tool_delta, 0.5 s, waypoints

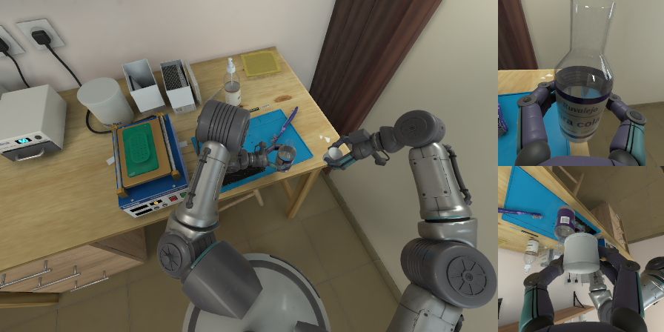R 191 427 283, -59 77 22, -29 5 -96, 25, tips 0 -18 95, 8 21 97, -8 15 96. L 110 553 361, 98 14 16, 16 2 -99, 44, tips 0 28 95, 8 -26 97, -8 -27 96. Camera 664, 0 86 51, 100 0 0

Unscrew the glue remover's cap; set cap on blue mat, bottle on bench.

R496462585533499539485t500513495i500482494m500494499 L475368408566497486485t500470490i500526492m500526492
